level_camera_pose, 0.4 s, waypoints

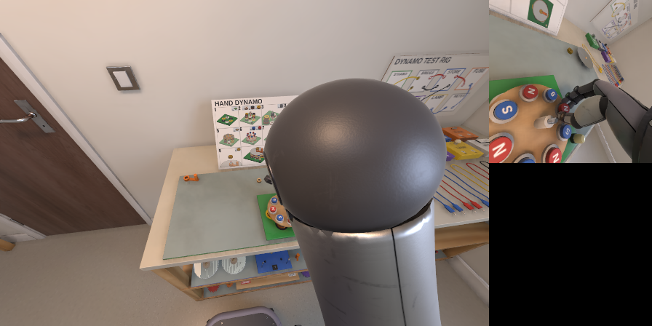R 188 485 305, 0 100 0, 82 0 57, 14, tips 12 25 105, 21 51 106, 5 53 105, -9 35 49. Base. Camera 544, 0 69 72, 100 0 0
R547621326500600500582500557014t500500500i500500500m500500500r500500500 B500500500

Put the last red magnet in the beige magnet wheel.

R547622326500600500582500557024t500495500i500507500m500506500r500500501
